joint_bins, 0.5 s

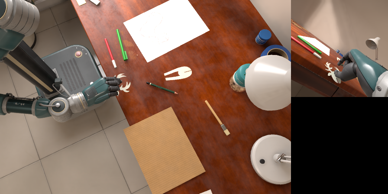R joints -64 9 53 129 -48 33 93, 241 -384 774, 70 4 -72, 72 4 70, 8, tips 16 31 124, 15 64 126, 6 44 74, -10 41 66, -21 39 60. Torso joints 544. Camera 214 -717 1650, 11 26 -96, 90 -44 -1

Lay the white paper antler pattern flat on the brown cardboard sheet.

138 115 140 121 148 157 115 56 128 130 127 128 128 128 128 128 128 128 128 128 128 128 128 128
